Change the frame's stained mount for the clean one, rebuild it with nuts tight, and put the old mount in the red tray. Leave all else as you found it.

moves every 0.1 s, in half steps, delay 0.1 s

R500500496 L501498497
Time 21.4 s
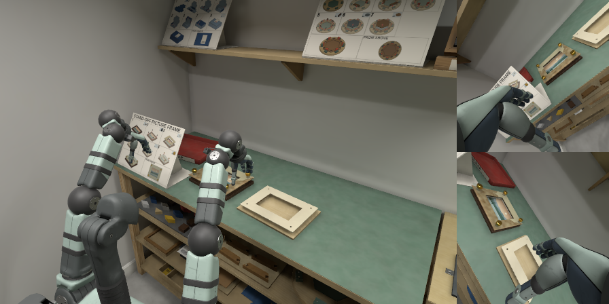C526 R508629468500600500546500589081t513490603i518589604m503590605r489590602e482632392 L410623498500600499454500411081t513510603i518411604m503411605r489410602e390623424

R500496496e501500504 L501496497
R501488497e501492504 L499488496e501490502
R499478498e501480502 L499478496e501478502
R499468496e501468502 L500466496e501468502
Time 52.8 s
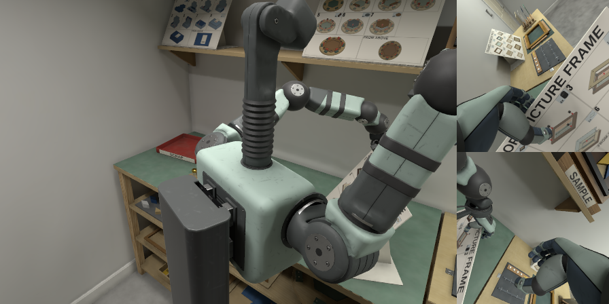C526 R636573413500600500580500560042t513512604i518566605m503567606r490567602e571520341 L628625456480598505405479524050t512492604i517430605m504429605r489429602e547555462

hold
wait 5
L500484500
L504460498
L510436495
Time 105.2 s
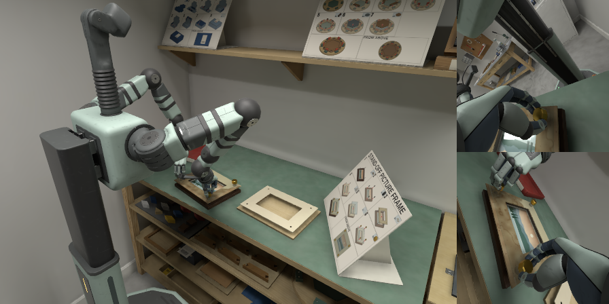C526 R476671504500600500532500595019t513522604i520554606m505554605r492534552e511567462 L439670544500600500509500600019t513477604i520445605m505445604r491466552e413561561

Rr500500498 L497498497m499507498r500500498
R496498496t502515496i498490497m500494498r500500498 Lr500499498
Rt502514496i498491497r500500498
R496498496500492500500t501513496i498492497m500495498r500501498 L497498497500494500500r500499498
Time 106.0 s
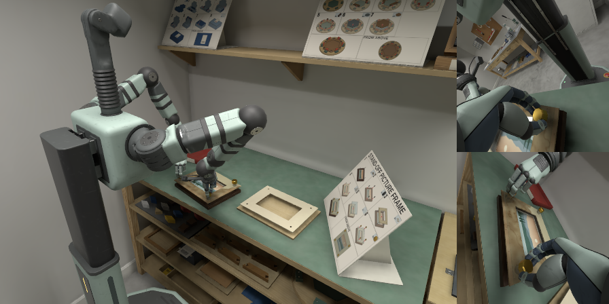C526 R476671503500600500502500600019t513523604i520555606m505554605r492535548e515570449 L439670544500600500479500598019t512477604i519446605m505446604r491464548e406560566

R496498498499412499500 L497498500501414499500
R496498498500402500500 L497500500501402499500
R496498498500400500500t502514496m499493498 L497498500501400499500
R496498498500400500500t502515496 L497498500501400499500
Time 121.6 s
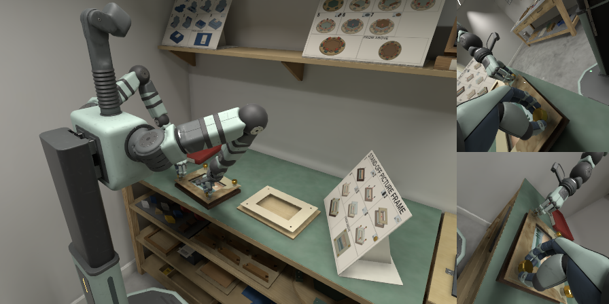C526 R476671504500600500444500583019t513522604i520554605m505553605r492535547e513566450 L439670543500600501426499568019t511477604i521446605m506445605r491464547e395559572

R496498501499400499500 L496500501500400497500
R496498501499406499500t500515496i499494498m500495498 L497498500500406497500
R496500501499414499500t500514497 L497500500500414500500e533504486
R496500501500424500500t499512497 L496500498500424500500e540506482
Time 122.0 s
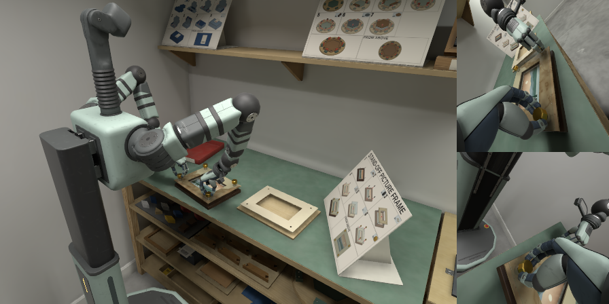C526 R476671504500600500403500526019t513522604i520554605m505553605r492536547e507562466 L439670544500600500400500502019t514477604i521445605m505446605r491464547e396560572

R496498501500438500500 L497498497501438499500e543508479
R496498501499450499500m500496498 L499498499501450499500e557504467
R496498501499456499500 L499498499501454499500
R496500501501456499500 L499500499500454500500e588498427
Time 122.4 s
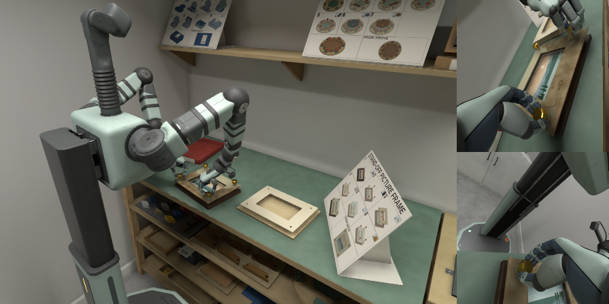C526 R476671504500600500402500482019t513522604i520554605m505553605r492536547e500560478 L439670544500600500409500459019t514477604i521445605m505446605r491464547e409560564

R496500501501452499500t499514496m500495498 L499498499500452500500t501485495m500507497e576514432
R497500503499450499500t499515496i499493498 L499498499501448499500e564528446
R496500504499448499500i499492498m500494498 L499498499500446497500e550536457
R496500501500450497500 L499498499500448497500e537528466
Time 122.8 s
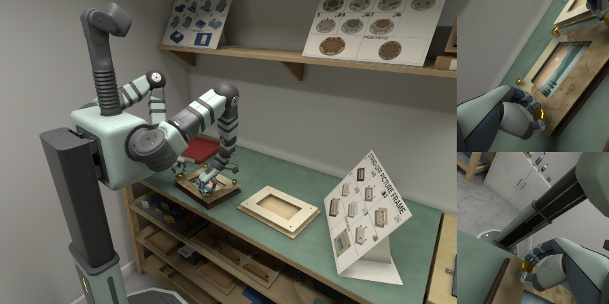C526 R476671504499600500417499444019t513523604i520555605m505554605r492536547e491559488 L439670544500600500432500426019t512477604i521446605m505446605r491464547e422565552

R496498501500468497500t498514496 L499498499501466499500t504484495
Rt498513496m500495498
Rt498512497
R497500500500500500500t498511497i499492498
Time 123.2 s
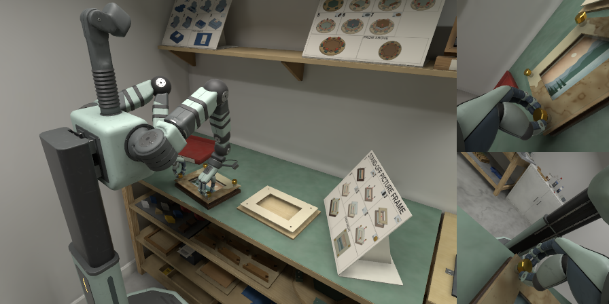C526 R476671504500600500426500433019t512523604i520556606m505554605r492536547e486559492 L439670544500600500444501417019t512477604i520446605m505446605r491464547e426567548

Rt499510497m500495498
Rt499508498i499494499m500497499 Lt503487497i498507498m500506498
Rt500503500i499498500m500499500 L497498497t501496499i499502499m500502499
R499498499t501500500i500501500m500501500 L499498496t500501500i500499500m500499500
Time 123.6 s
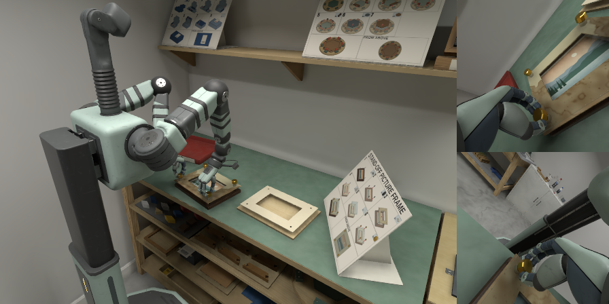C526 R476671504499600500426499433020t512523604i521556606m505554605r492536547e486559492 L439670544500600500444501417020t512478604i520445605m505445605r491464547e426567548

Rt500499500
R499500499501504499500i500501500m500501500 L497498497500504500500t500501500
R500500497500522500500t500499500 L497498497500522500500i500499500m500499500
R500500497500542500500t500497500i499503500m500503500 L497500497499542501500t501503500i500497500m500498500
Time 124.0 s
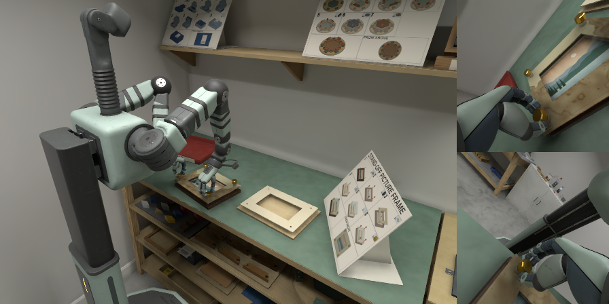C526 R476671504500600500424500435023t512521605i521558606m505556606r492536547e488559490 L439670544500600500441501419023t512479604i520444605m505443605r491464547e425566550

R499500499500552500500t500494500i499506499m500507499r500499502 L496500498500552503500t501506500i500492500m500493500r500501502e441484566
R497498500500552500500t500494500m500508499r500498505 L496500501501552501500i500493500m500492499r500501504e429476565
R497498497500550500500m500505500r500498505 L497498500500550500500m500495500r500500505e420478566
R497498497500548500500r500499505e543510449 L496498498500548500500m500499500r500501505e414484566
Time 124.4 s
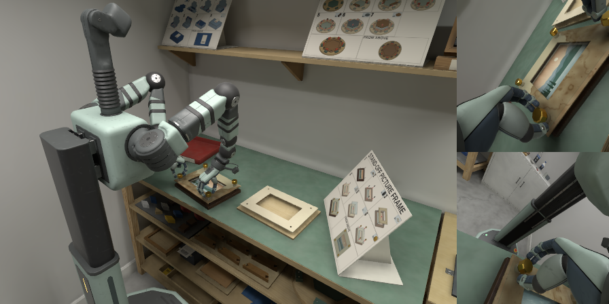C526 R476671504500600500405500468034t512516605i520563605m505563605r492534550e499560480 L439670544499600501416500446035t513484604i520437605m505436605r491465549e411562563

R497498497500546500500r500500504 L496498498500548500500r500501504e419494556
R499498499500546500500 L497498497499548501500r500501503e432496541
R500498500500556500500r500500502 L500498497497560500500r500501502e451492524
R499500499500570500500 L500500497497572500500e461492517
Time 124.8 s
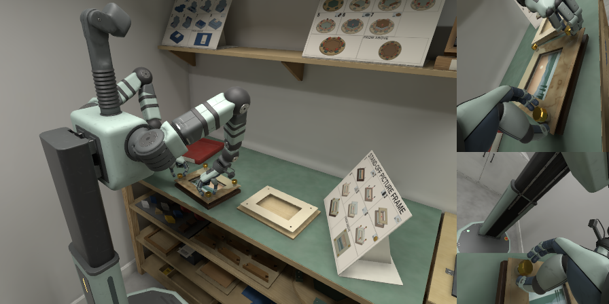C526 R476671504500600500400500503036t512515605i520564605m505564605r492534555e506562468 L438670543499600501402499479036t513485604i520436605m505436605r491466554e398560571

R500500497501580499500 L500498500499582499500
R500498497501588499500 L499498499500590500500
R499498499501596501500 L497498500500598500500
R499498499501598501500 L497500500499602501500
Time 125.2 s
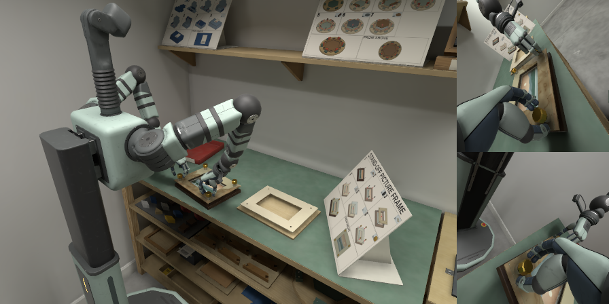C526 R476671504500600500421501561036t512515605i520564605m505564605r492534555e513565452 L439670543500600501409500541036t513485604i520436605m505436605r491467555e393559573

R500500497500598500500 L499500499499602501500
R500500497500600500500e511526479 L499500499500600503500
R500498500501594499500 L499498499500594503500
R500498500501576499500 L497498497499576501500
